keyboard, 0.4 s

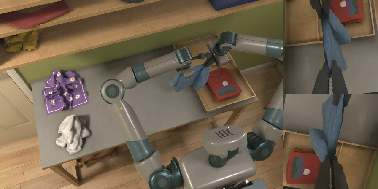R 351 1102 809, -10 97 23, -38 -25 89, 5. L 224 1102 757, 19 92 34, 37 25 -89, 7. Base. Camera 2191, -1 87 49, 100 1 0

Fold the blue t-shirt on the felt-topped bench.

R> d47 w29 i3 e2 j1 x1 L> d45 w33 i3 e1 j1 x7
